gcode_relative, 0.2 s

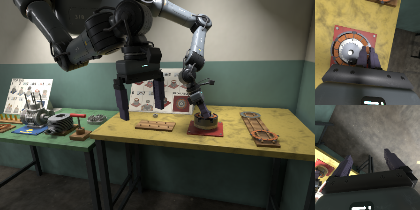R 603 -45 275, 2 3 -100, 15 -99 -3, 94. L 354 400 91, 36 28 -89, 71 -70 7, 12. Base. Camera 1041 -244 431, -84 46 -29, 49 87 -4

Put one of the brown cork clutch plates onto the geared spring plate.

T2 G91 G1 X-0.1 Y-0.4 Z-2.2 A0.0 B0.0 C0.0 S21.5
